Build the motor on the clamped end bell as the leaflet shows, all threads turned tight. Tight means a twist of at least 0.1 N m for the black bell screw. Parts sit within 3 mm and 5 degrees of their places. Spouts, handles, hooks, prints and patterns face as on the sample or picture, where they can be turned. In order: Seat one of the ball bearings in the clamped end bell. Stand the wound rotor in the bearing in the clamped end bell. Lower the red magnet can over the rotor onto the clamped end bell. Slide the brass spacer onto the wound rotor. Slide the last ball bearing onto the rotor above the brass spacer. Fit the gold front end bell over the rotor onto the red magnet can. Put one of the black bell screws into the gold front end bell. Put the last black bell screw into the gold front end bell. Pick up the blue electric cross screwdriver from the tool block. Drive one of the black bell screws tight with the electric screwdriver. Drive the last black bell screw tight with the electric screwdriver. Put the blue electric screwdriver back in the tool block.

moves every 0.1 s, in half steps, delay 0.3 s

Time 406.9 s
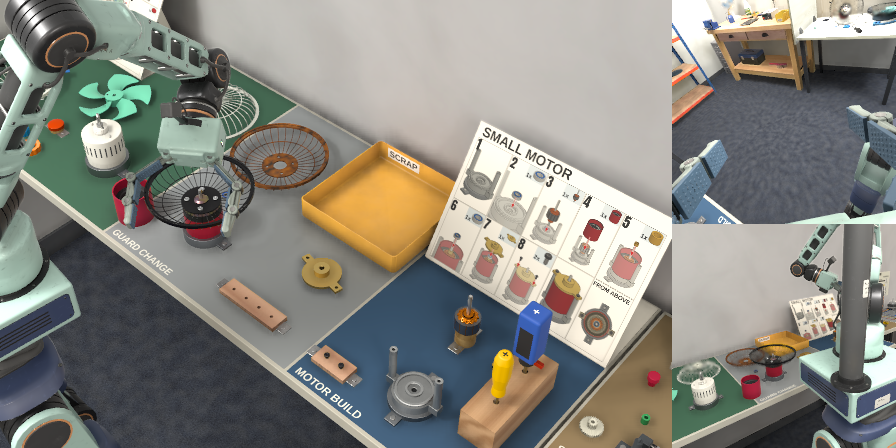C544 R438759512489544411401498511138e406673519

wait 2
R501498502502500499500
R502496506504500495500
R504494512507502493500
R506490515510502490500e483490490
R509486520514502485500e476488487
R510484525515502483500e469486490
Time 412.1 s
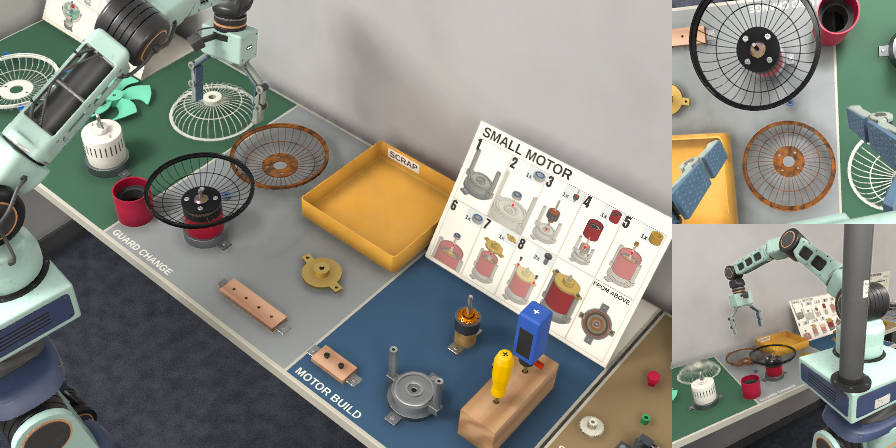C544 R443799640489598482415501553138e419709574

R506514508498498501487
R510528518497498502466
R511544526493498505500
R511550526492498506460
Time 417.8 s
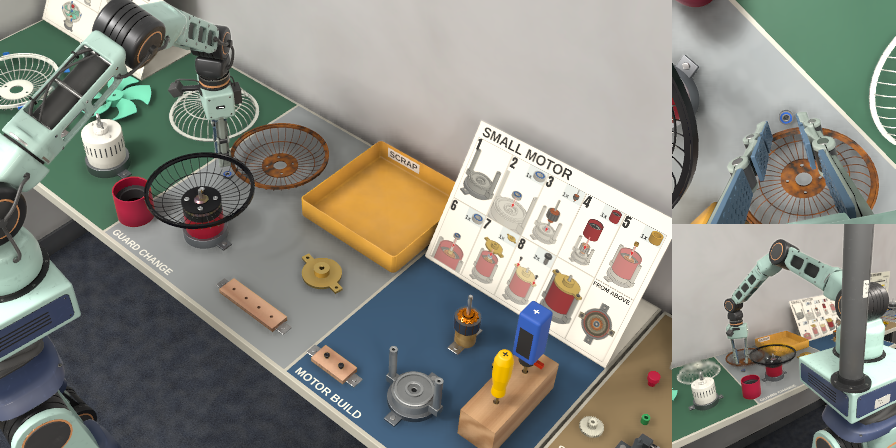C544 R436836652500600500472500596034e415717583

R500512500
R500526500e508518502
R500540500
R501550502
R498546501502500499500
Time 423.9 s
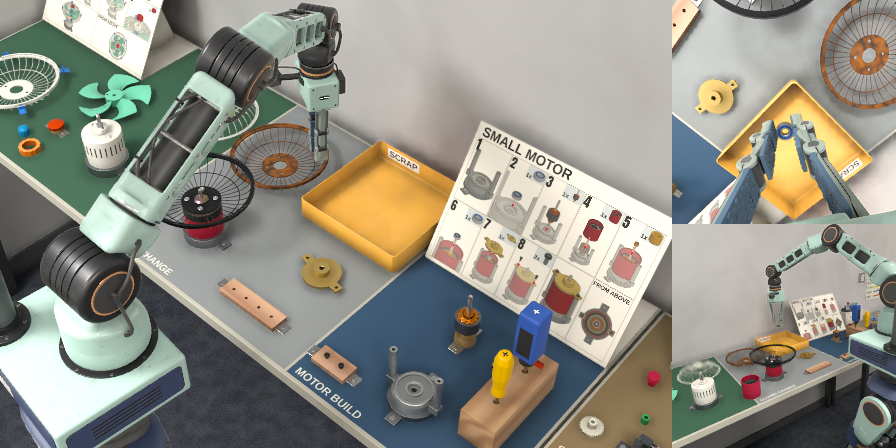C544 R493803614500600500472500596020e465703537

B501494500
hold
hold
hold
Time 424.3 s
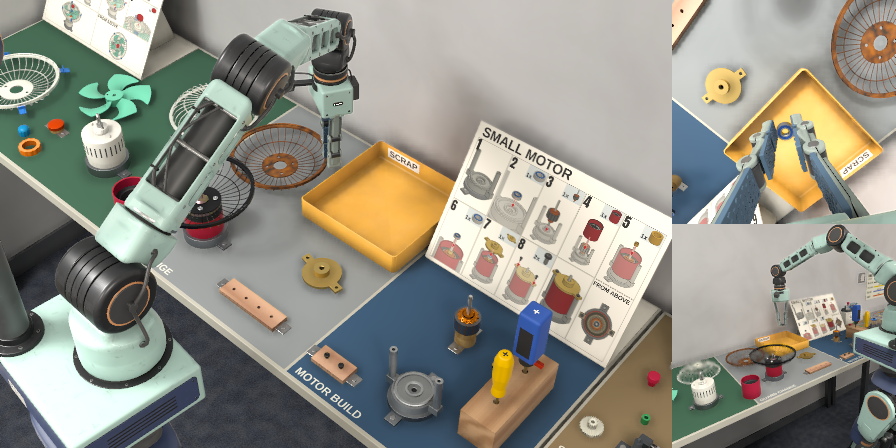C544 R497803611500600500472500596020e469703533

hold
R502488496500494500500
R504476488500488500500
R510478469500480500500
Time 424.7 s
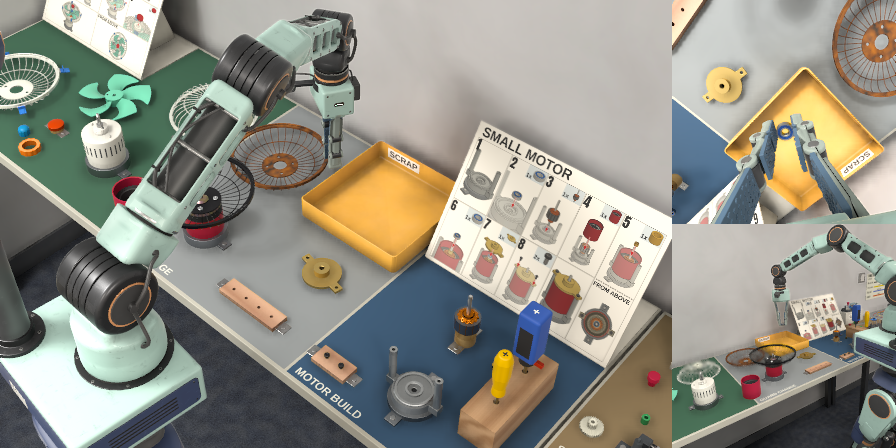C544 R497803611500600500472500596020e469703534

R517488447500474500500
R525500424499470503500
R532508405499466503500
R536514394499462503500
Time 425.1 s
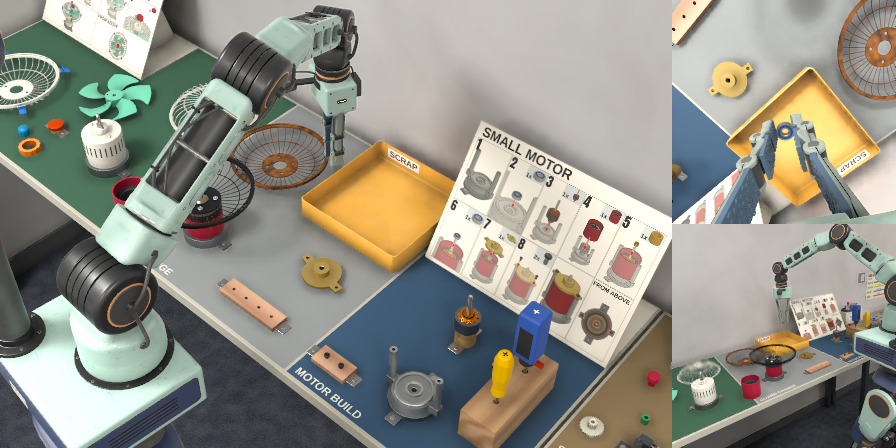C544 R499799604501600500458500591020e470697528

R535512393500460500500
R535512393500462500500e521474425
R536514390498460501500
R539514391498460501500
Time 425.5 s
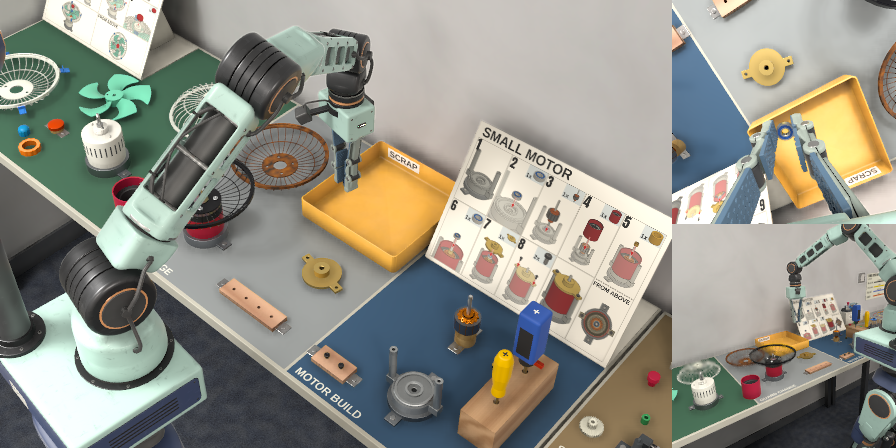C544 R506801586500600501438499578020e474690512

R537514392498460501500
R535512393498460501500
R535512393501460502500
R535514393501460502500e511496424
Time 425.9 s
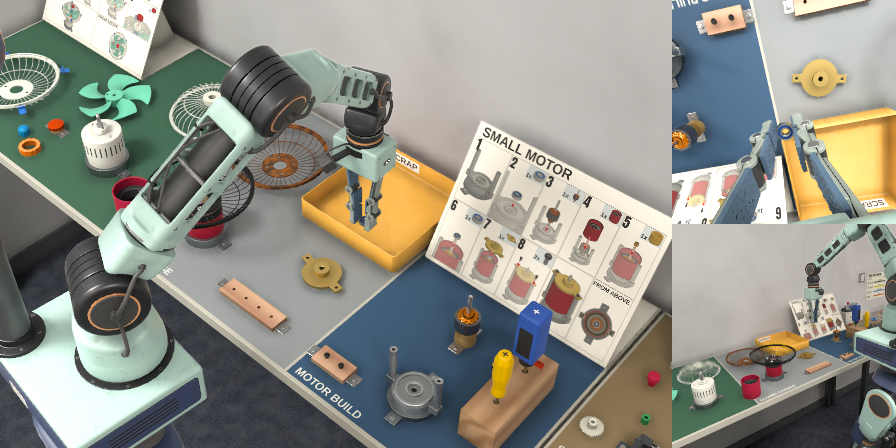C544 R514805559500600500415500553020e477685496

R536514390500460500500e509500425
R535514393498460501500e507502429
R535516396498460501500e507506432
R535524400500460500500
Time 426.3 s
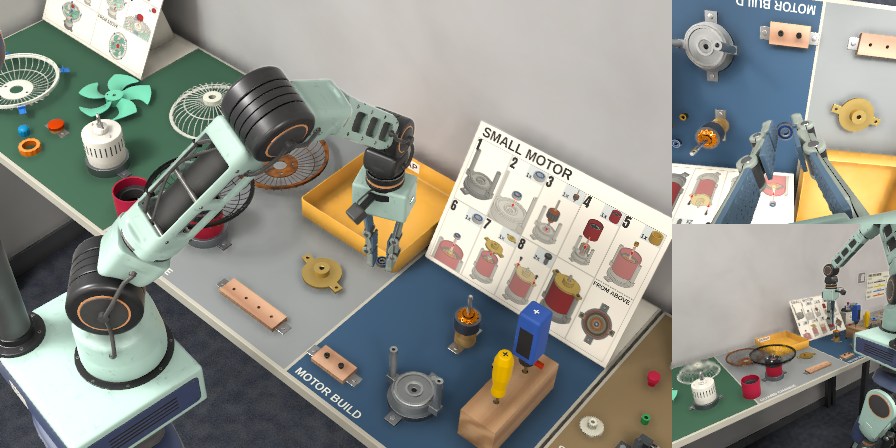C544 R522808535500600501403500526020e479684480

R532536402500458500500
R527552413500458500500
R524568430500460500500
R517576454499466498500
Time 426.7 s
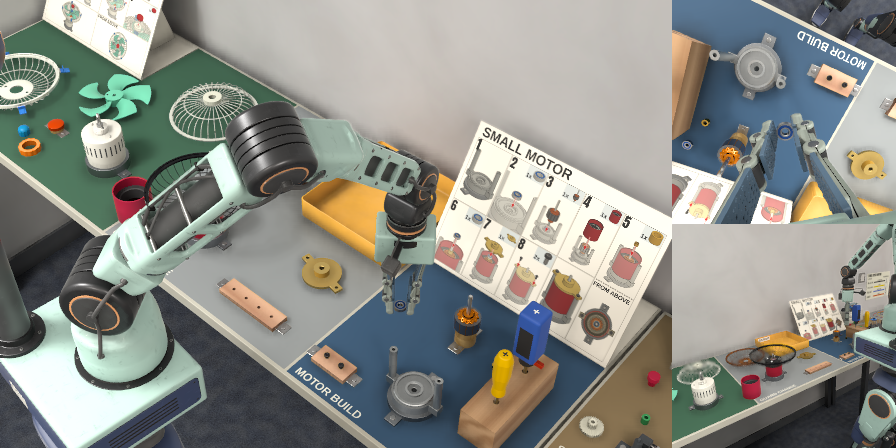C544 R529813512500600500400500495020e481687466

R509576472499474498500
R504562488499482498500
R502542496500488500500
R500520500
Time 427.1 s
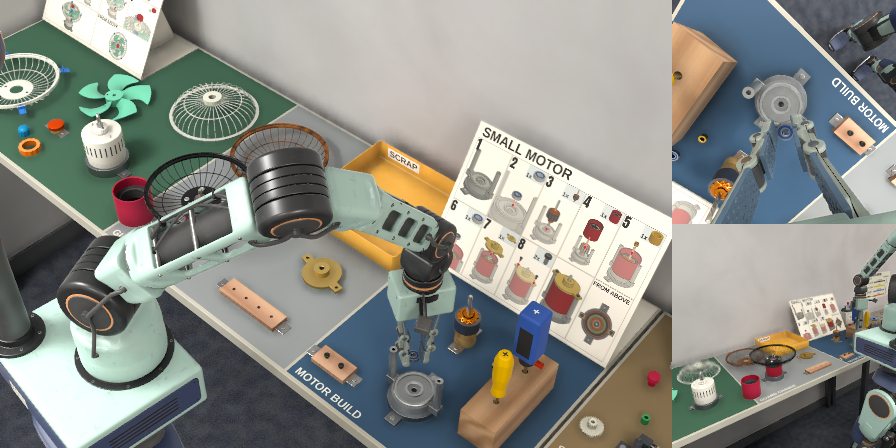C544 R533827501500600500404500472020e488696459

hold
hold
hold
R501510497
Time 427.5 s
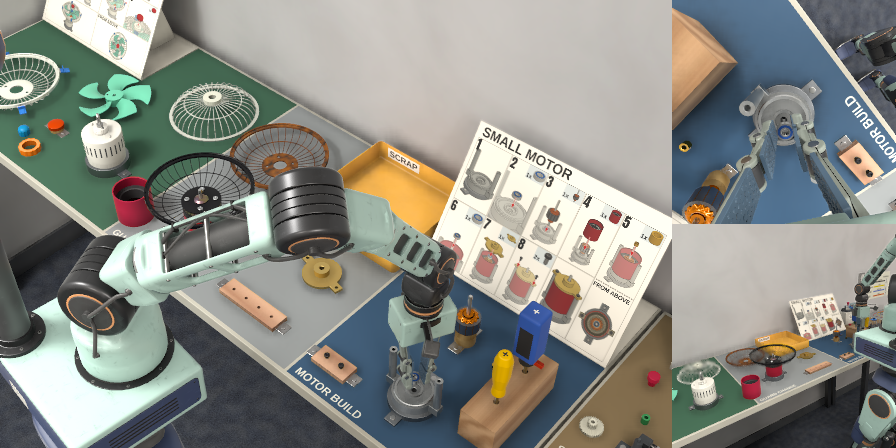C544 R533835500500600500407500465020e491700460

R502520496
R503522498502500499500e509516496
R503518498e508514497
R501516497e507510500
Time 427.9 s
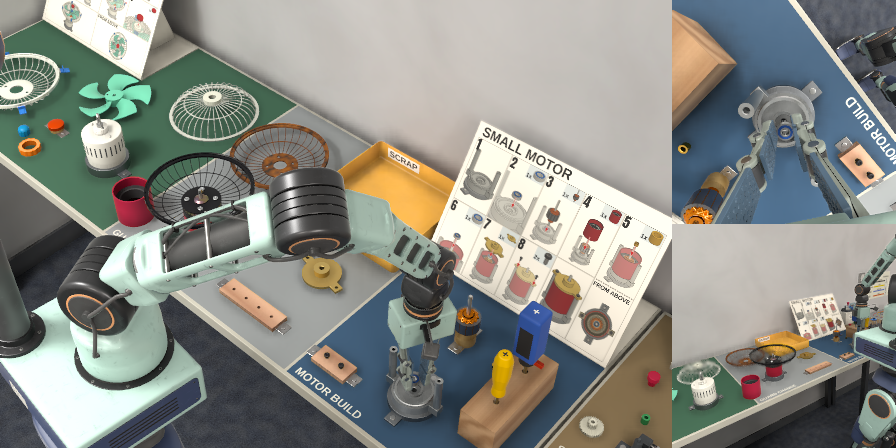C544 R533837500499600500406500465020e492701460

R500514500e507508503
R500508500e504506502
Re501504502
hold
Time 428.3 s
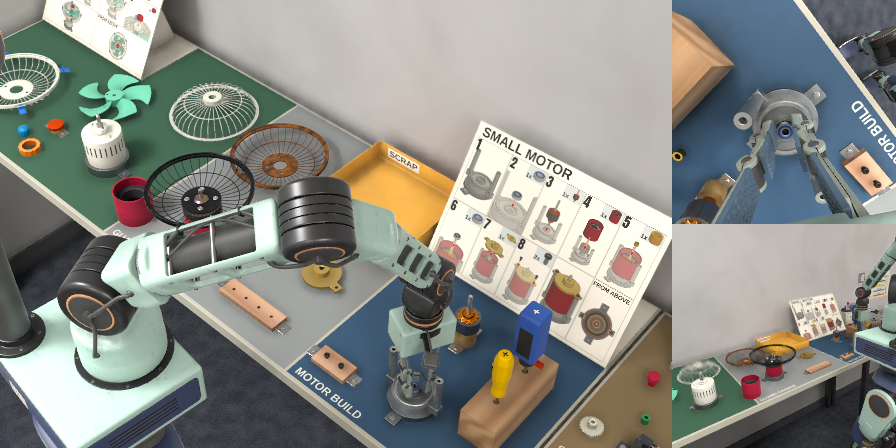C544 R534840500500600500406500465020e494704459

hold
R500500500
R500498500
R500496500
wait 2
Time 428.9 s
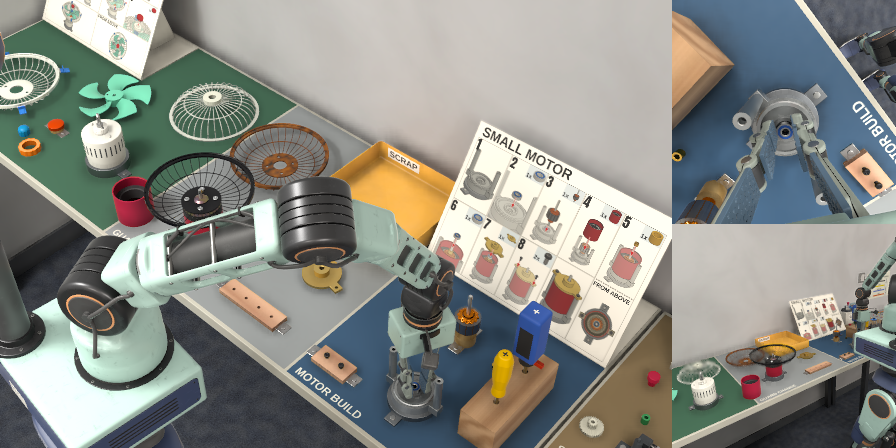C544 R534840500500600501406500465020e493704459

R500500500
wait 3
R500500500500500500510
R500500500500500500508
hold
hold
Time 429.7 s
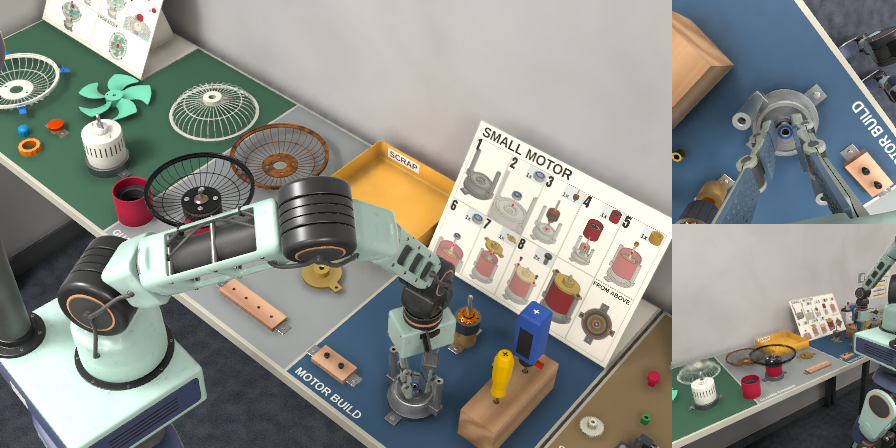C544 R534840500500600500406500465022e493704459

hold
R498492504
R496482508500500500493
R496480508
R498488504500500500487
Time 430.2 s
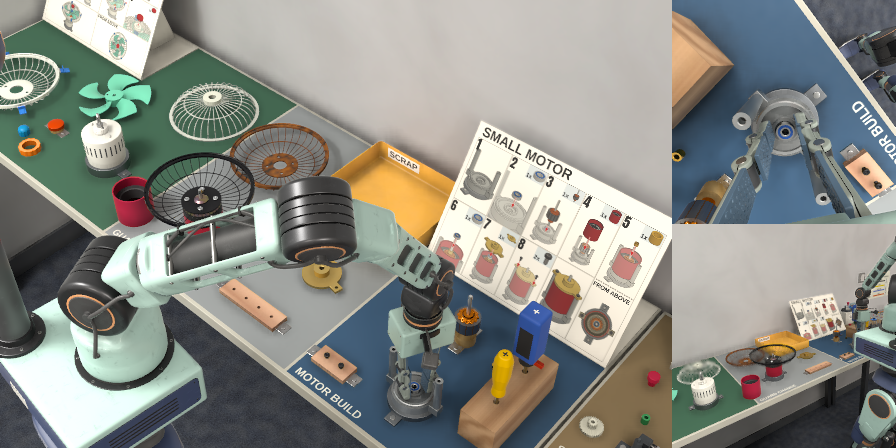C544 R533839500500600501406500465027e493703459

hold
hold
R498502501
hold
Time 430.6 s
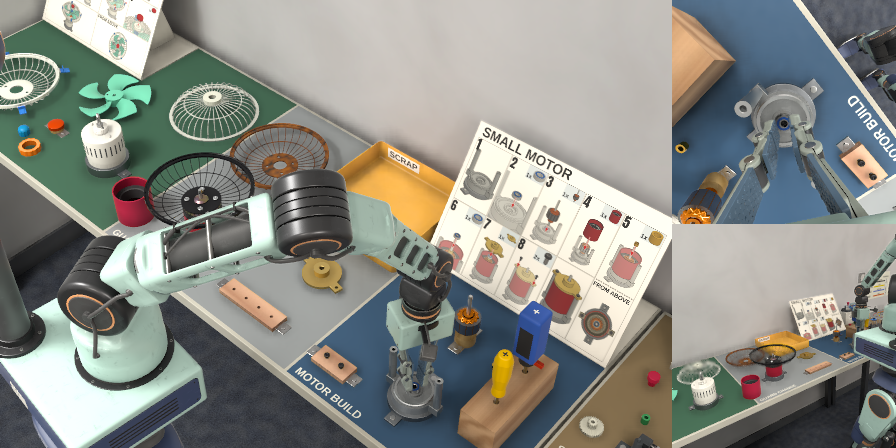C544 R533837501500600500406501465010e492701460

hold
hold
R502510499
R501520497
R501524497
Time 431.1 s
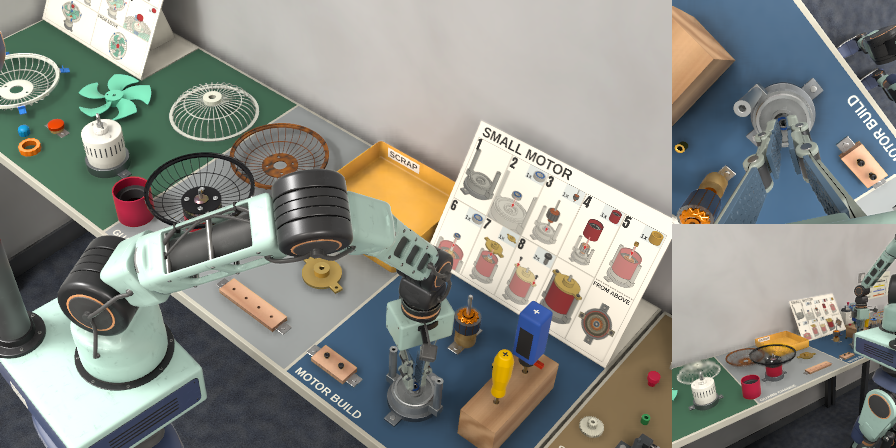C544 R533837501500600500406500465010e492701460

R500524500
R500528500
R500534500
R500536500
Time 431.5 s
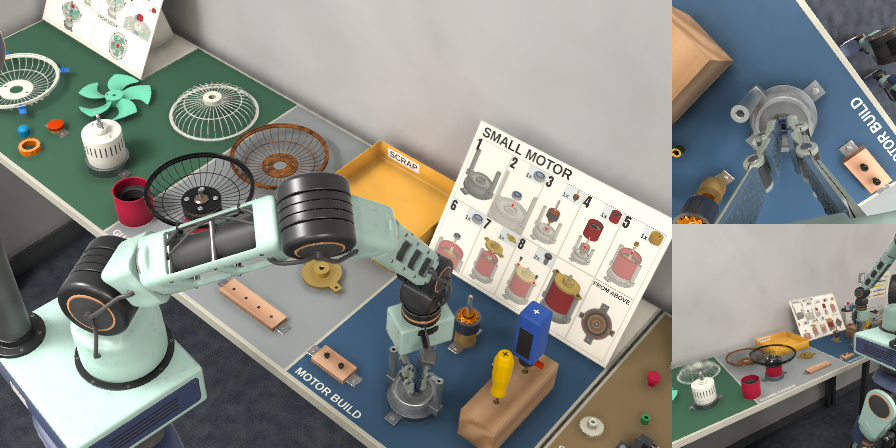C544 R533840501501600501406501465009e493703461

hold
hold
R500514500
R500494500498498501500
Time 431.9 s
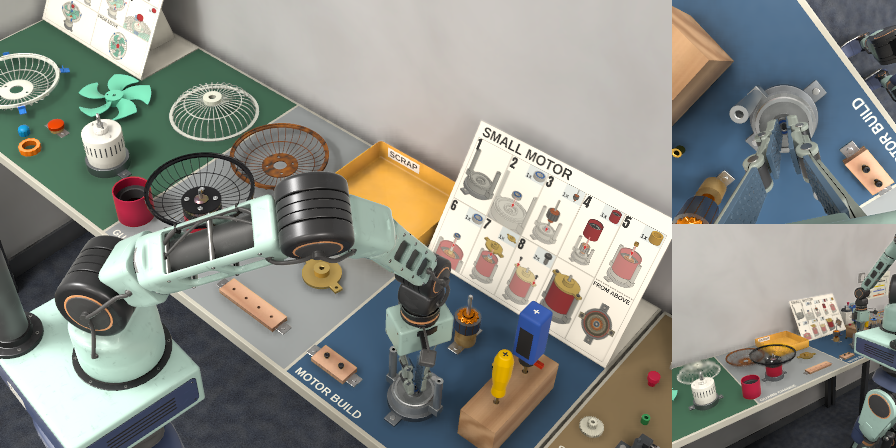C544 R533840501501600500406501465010e494703461

R500478500496494498500
R498464501493490493504
R503450505486484487500
R508442512483478483500
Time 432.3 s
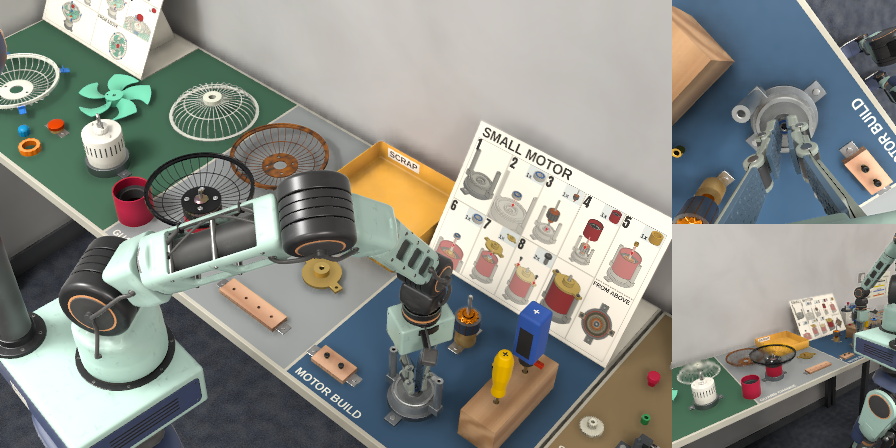C544 R533838501501600499407501463010e492701461

R512442524482478481500e469456550
R517448535480478482504
R524454549479474480500
R528454561477470477504
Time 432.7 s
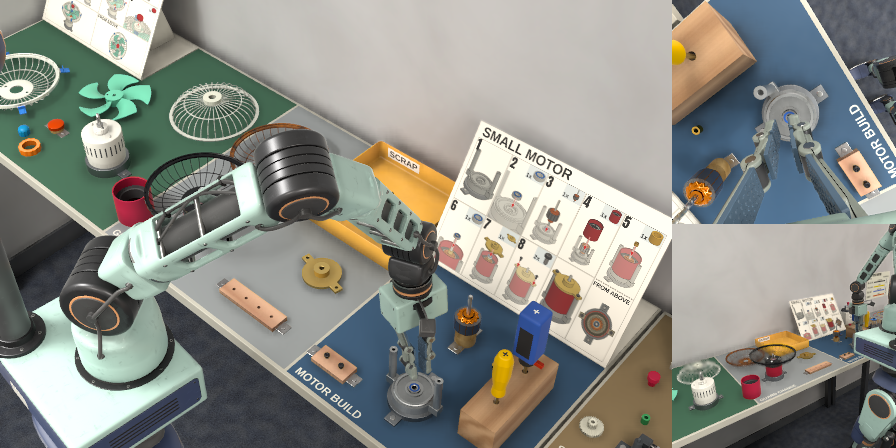C544 R535825505516598488415507448015e486691470

R530460567475468474500
R532470568475468474504
R533480569475468474500
R531490569475468474503
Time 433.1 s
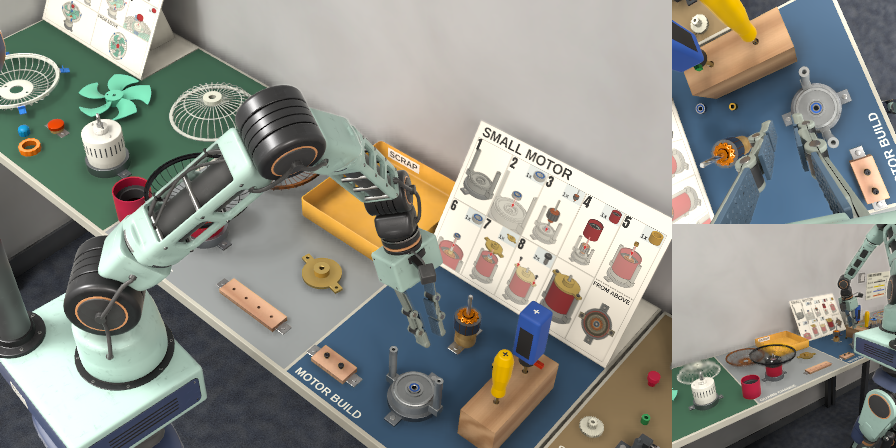C544 R541816518536590477430509429024e481687486

R528500566476470475500e506532569
R525506561478472479500e509536559
R519514545482476481500
R514518531487480485500
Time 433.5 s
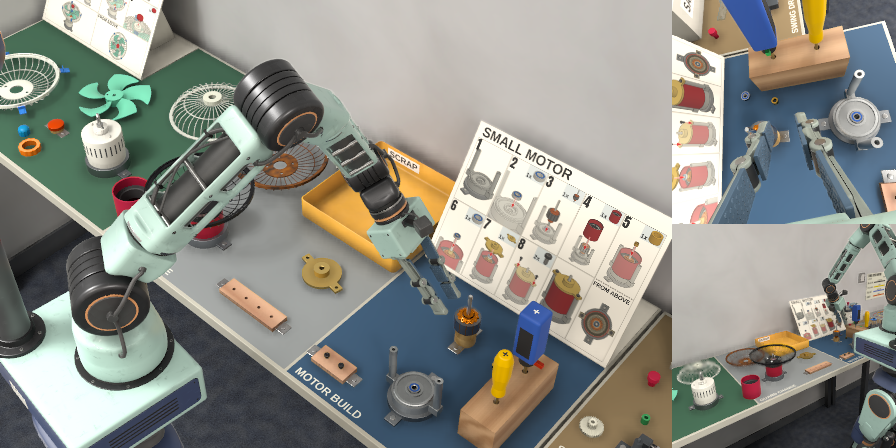C544 R547814531555579472448506415030e481691502

R509526516490486490500
R503530508492490491503
R502522503495494493500
hold
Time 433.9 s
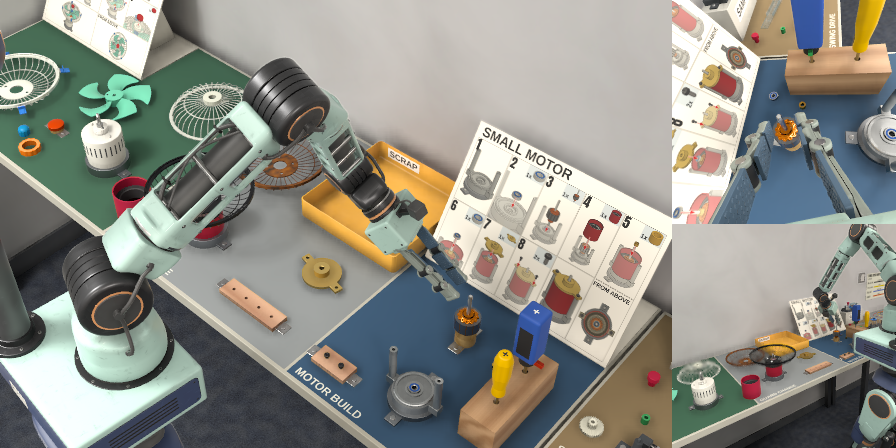C544 R550818538567569472461501408030e483698511

hold
R499500498
hold
hold
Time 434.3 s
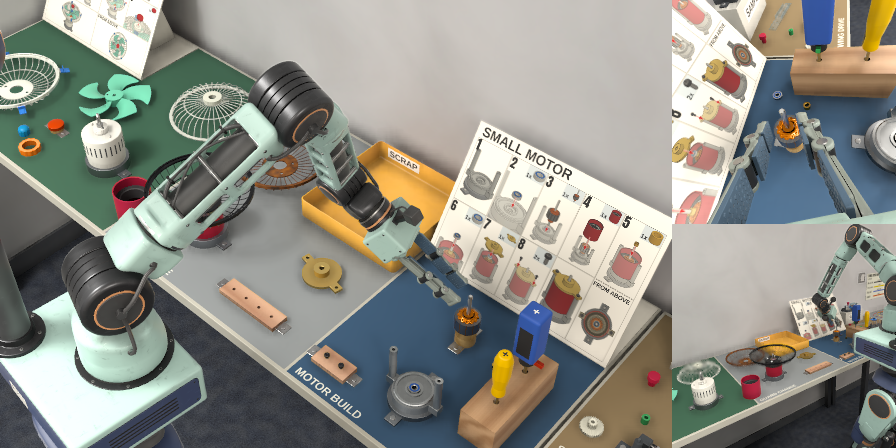C544 R550821539570566473463500407033e484701514

hold
R509512496
R517522493
R523530491
R523528491
R519526492
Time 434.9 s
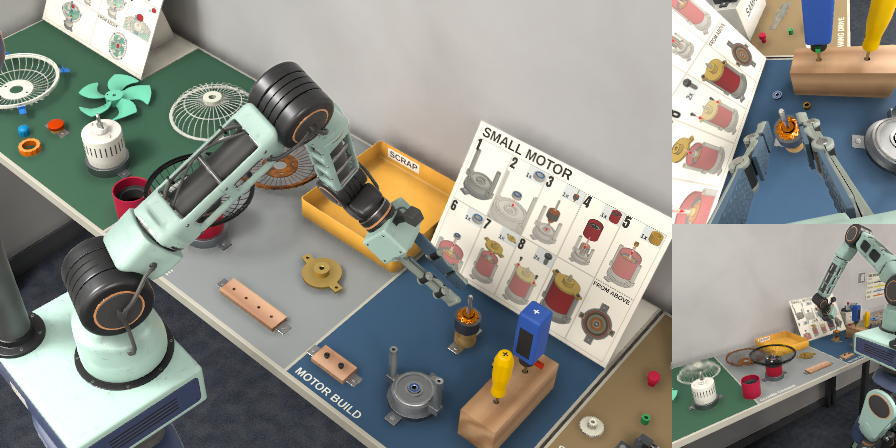C544 R552823538570566473463500407033e485703514

R517518493
R509512496
hold
hold
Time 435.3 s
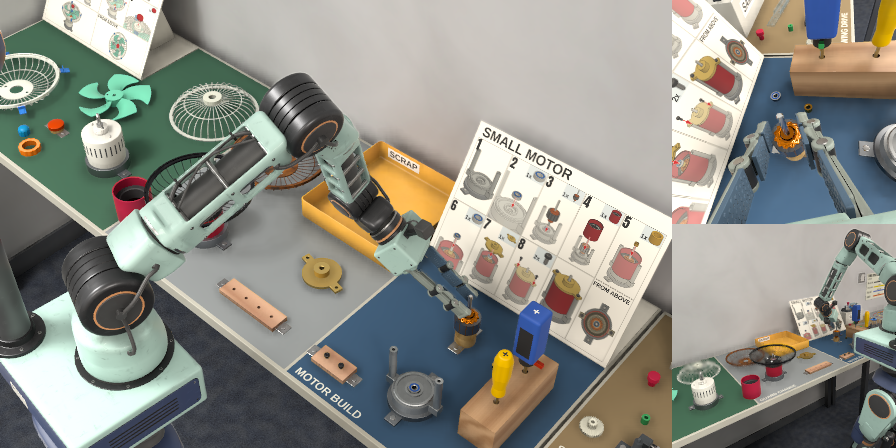C544 R556829536570566472463500407033e488707514

R498498501501500502467
hold
R500500500
hold
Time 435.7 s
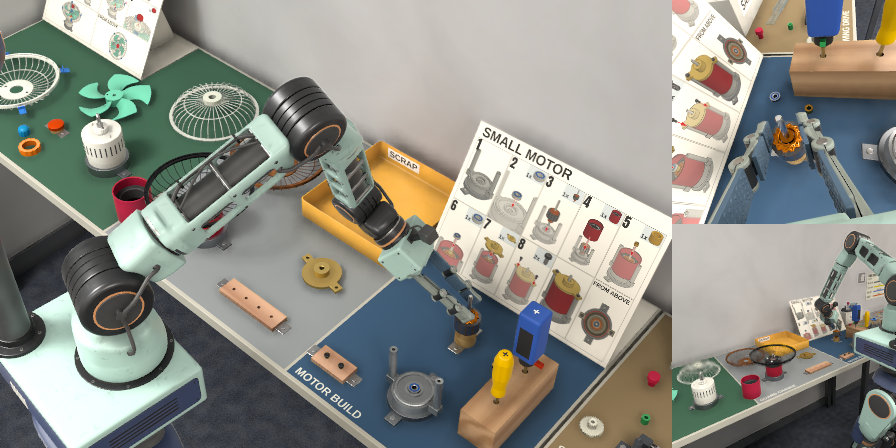C544 R557829536570566473463500407033e488708514

hold
hold
hold
hold
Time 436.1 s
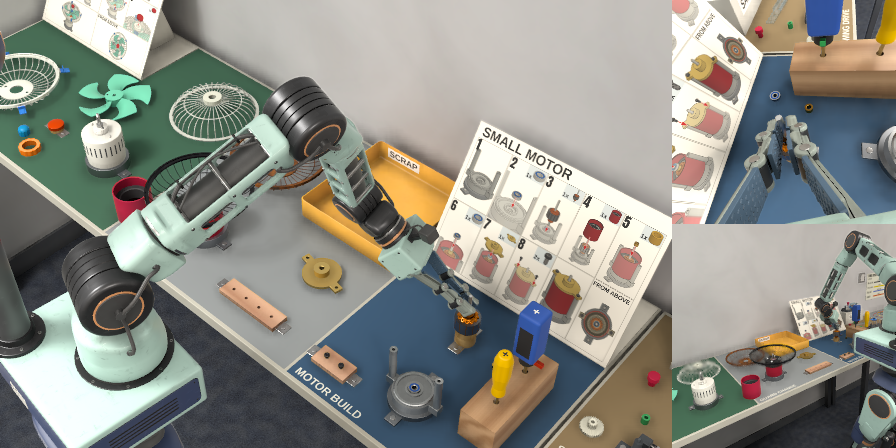C544 R556829536569567473463500407007e488707514

hold
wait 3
R500486500
R500470500
R499454496499500498500e487468482
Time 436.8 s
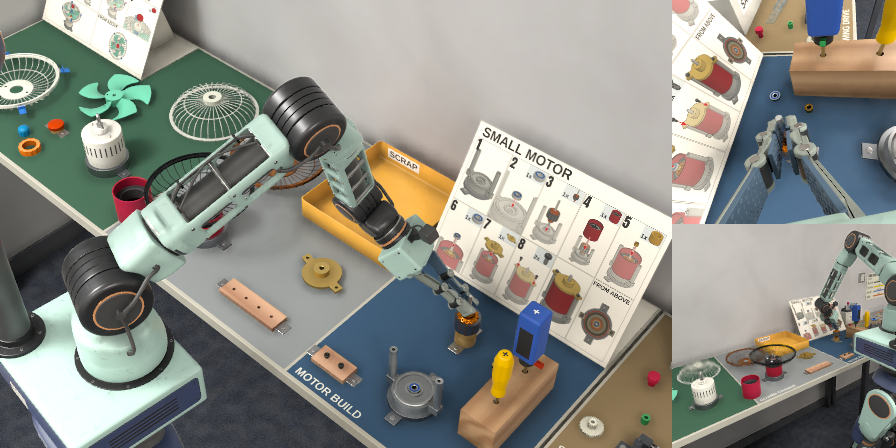C544 R556829536569567473463500407007e488707514

R492448488e485464479
R481458472
R466470455
R453484435499504498500
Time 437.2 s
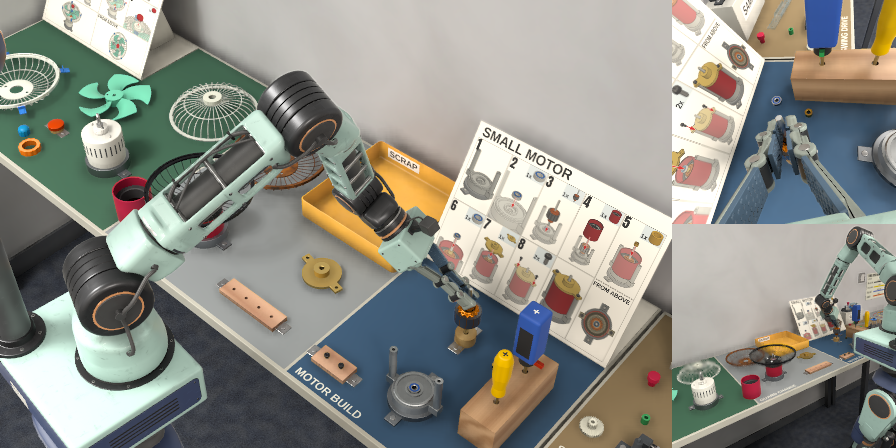C544 R555820534569567473464500407007e486702511

R446488423
R444490419500504500500
R443492418e484470467
R446492423498504501500e487476470
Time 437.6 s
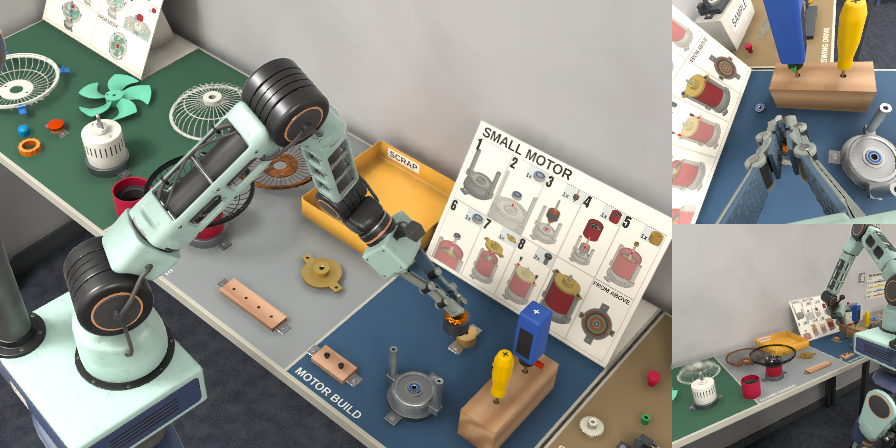C544 R547817522569566472463500407007e481693506

R452492434497504499500e490480478
R463492450e490486485
R474496467500502500500
R489496484
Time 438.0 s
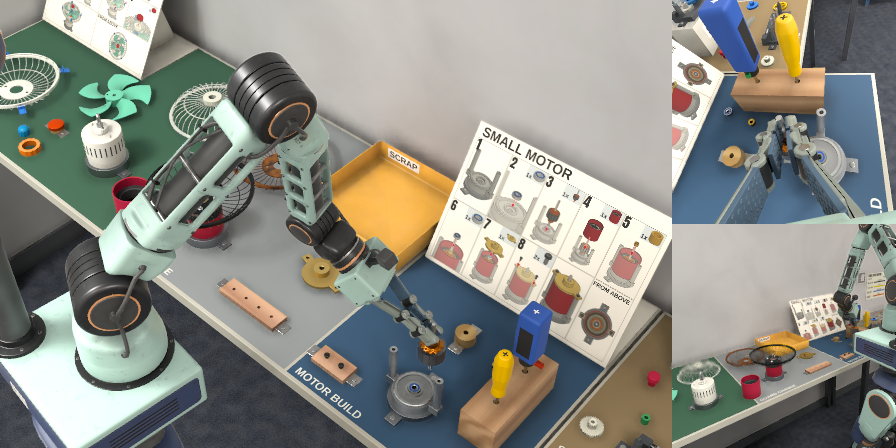C544 R534816505569567471461500408007e478687499

hold
hold
hold
R494508502
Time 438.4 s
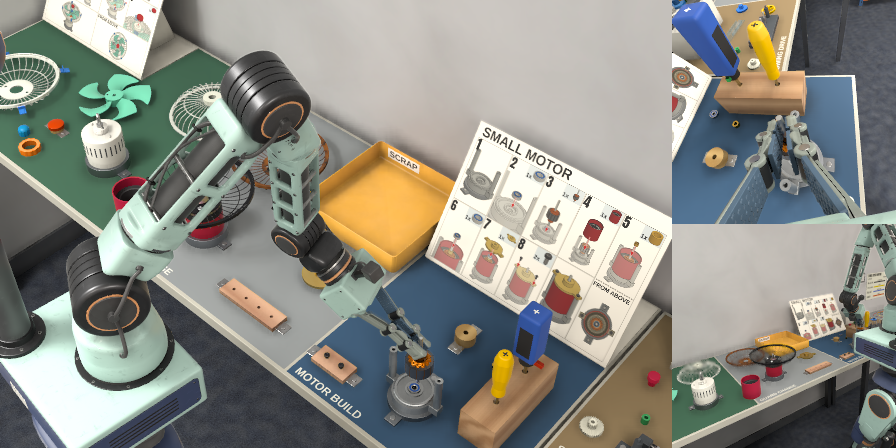C544 R532816502568567470460500408007e477685497

R488516504499500498500
R490518502
R494516502
R499514498
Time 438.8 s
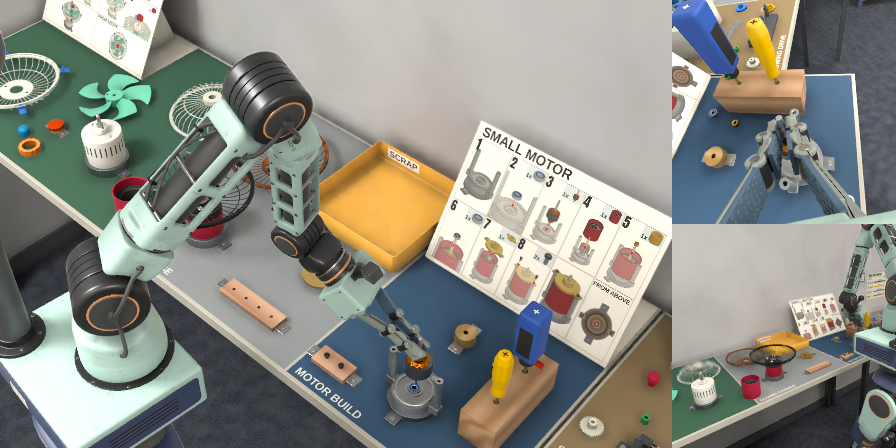C544 R531818502568566470460500408007e478687499

R499512498
R497508499
hold
hold
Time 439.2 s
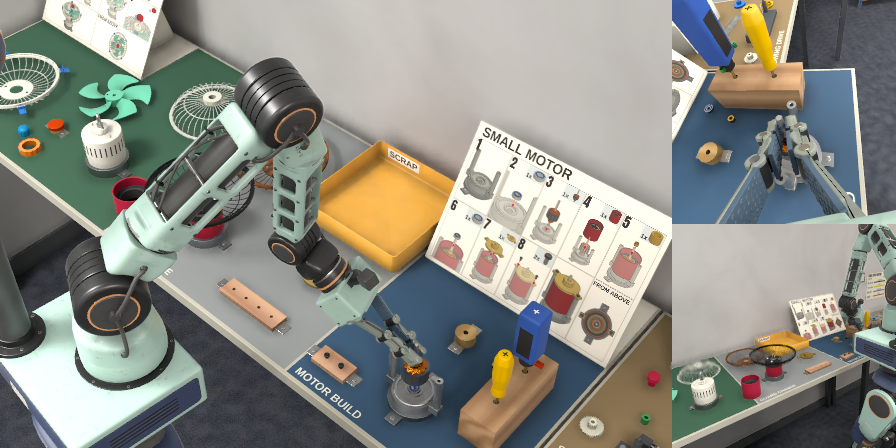C544 R530822502569566470460500408007e481690500

hold
R500510500
R500520500
R499526498
R499524498
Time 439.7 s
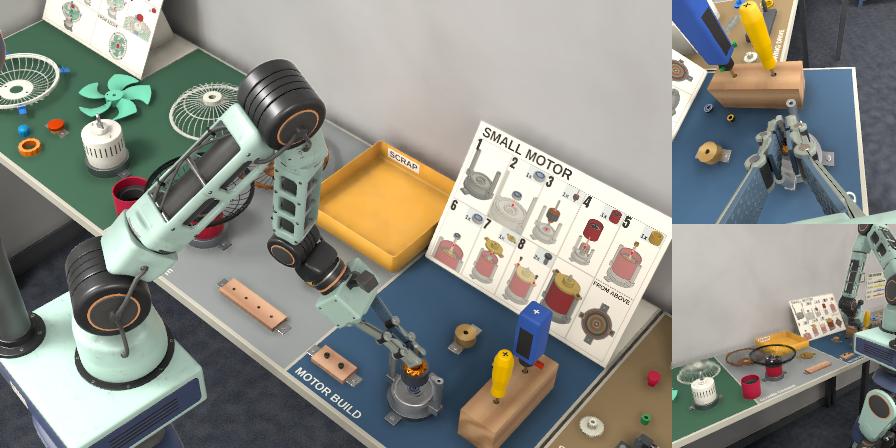C544 R530823502569566470460500408007e482692501

R499514498
hold
R497514499
hold
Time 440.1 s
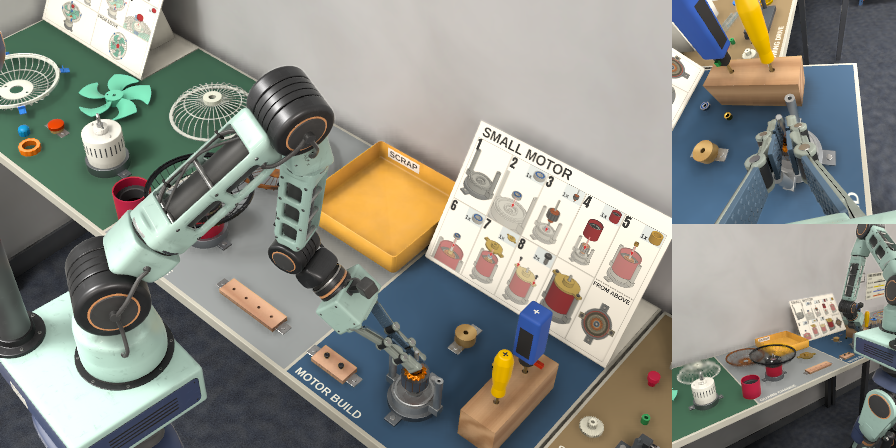C544 R530826502570565470460500408007e484695502

hold
R497504499
R497496499
R497494499
hold
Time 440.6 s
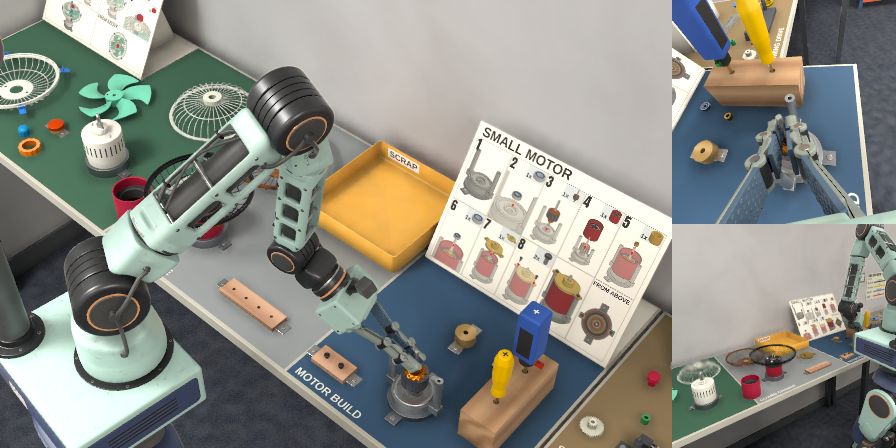C544 R530826502569565470460500408007e484695502

hold
R499492498
R499490498
hold
hold
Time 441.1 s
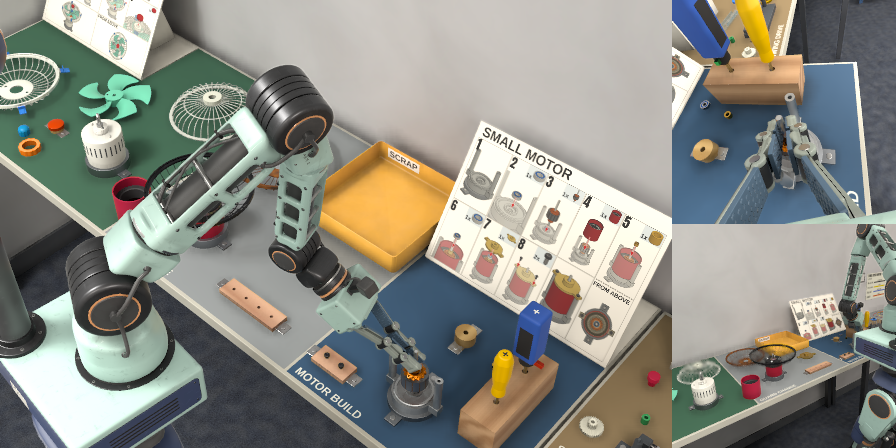C544 R530826502568567470460500408007e484694502

R497496499500500500500
hold
hold
hold
R498498501500500500500
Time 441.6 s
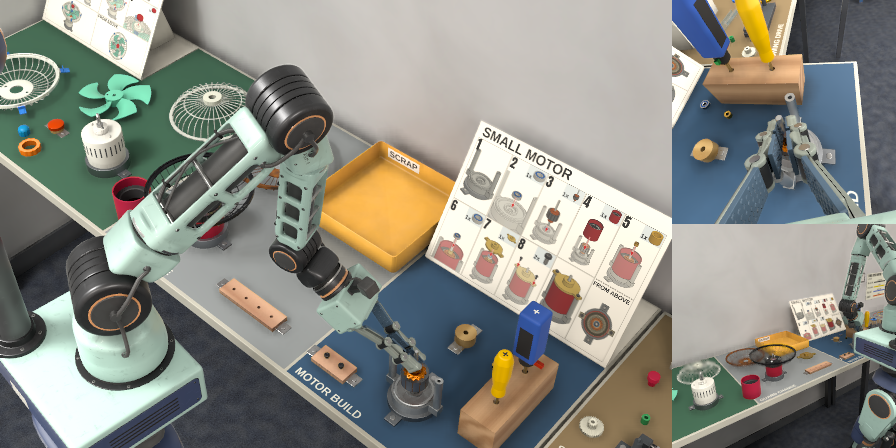C544 R530826502569567471460501408007e484694501

hold
hold
hold
R500500500500500500515
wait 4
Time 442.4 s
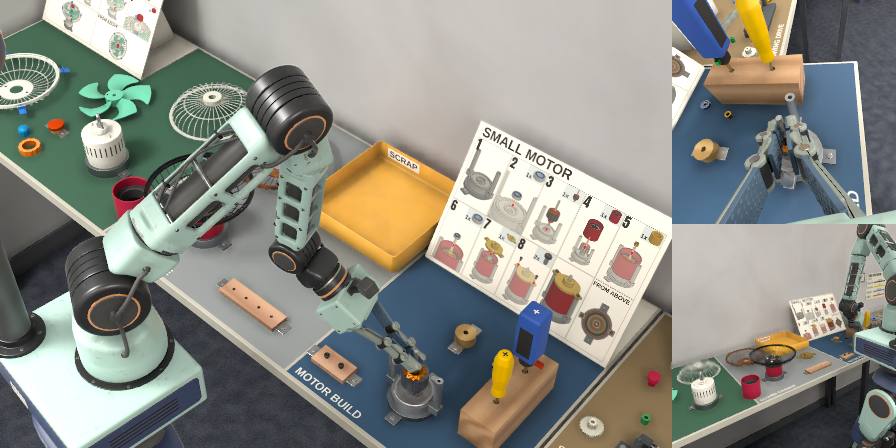C544 R530826502569566471460501408009e484694501

hold
R488484504498500501500
R474468511
R454454525
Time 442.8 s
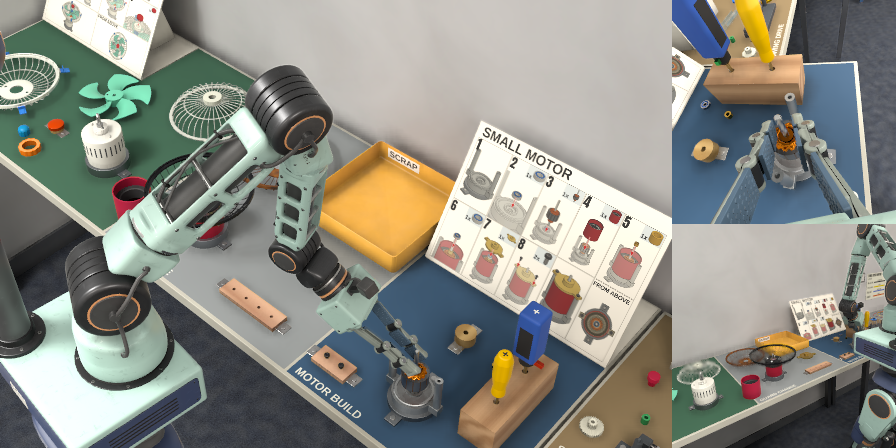C544 R530826502569567471460501408022e484694501

R439448535500498500504
R425444550499496498500
R416448561497494499508
R415456574498492501500
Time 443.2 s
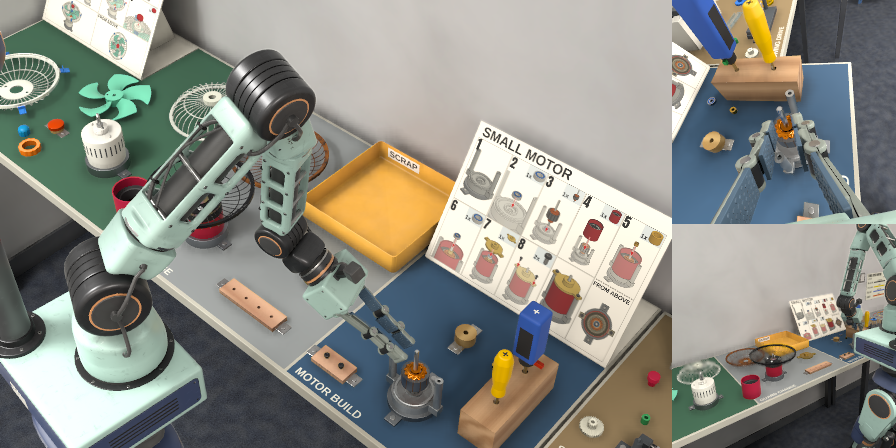C544 R519815508569567471461500408025e475686503

R417466580500488500506e452480526
R420476585500486500500e467494533
R423484590500486500507e471502539
R421490594498486501500e473508545
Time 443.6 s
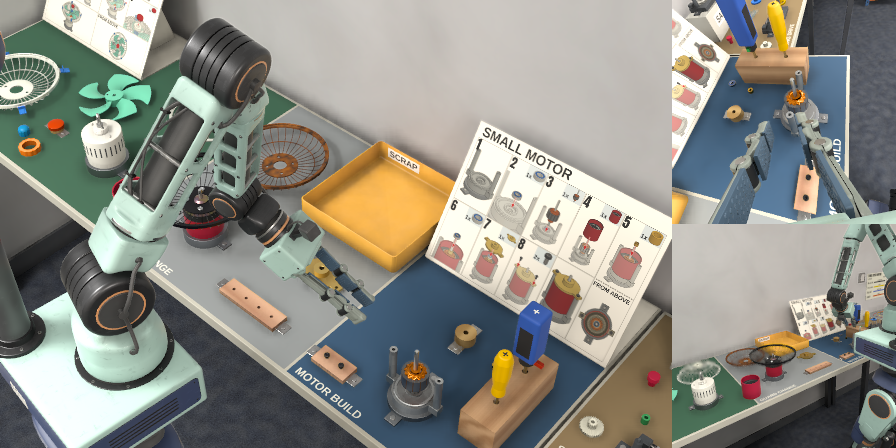C544 R503807522571566476467500405036e462679509

R418492593498484501506e473514548
R417494591500482500500e474516550
R417496591501482502507e474518550
R416496590501484502500e472522551
